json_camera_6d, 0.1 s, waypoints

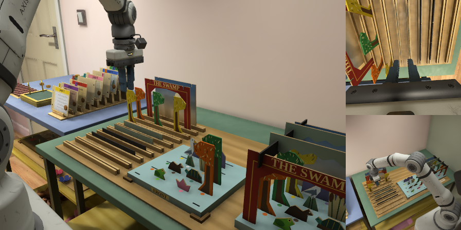R -146 -90 952, 1 94 34, -68 26 -69, 19. Base. Camera 411, -1 -94 -34
{"arm": {"position": [-0.146, -0.090, 0.952], "rotation": [0.736, 0.224, -0.639, -0.677, 0.261, -0.688], "gripper": 0.019}, "base": [0.000, 0.000, 0.000]}

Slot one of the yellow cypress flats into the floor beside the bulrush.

{"arm": {"position": [-0.161, -0.096, 0.976], "rotation": [0.736, 0.230, -0.637, -0.677, 0.265, -0.687], "gripper": 0.019}, "base": [0.000, 0.000, 0.000]}
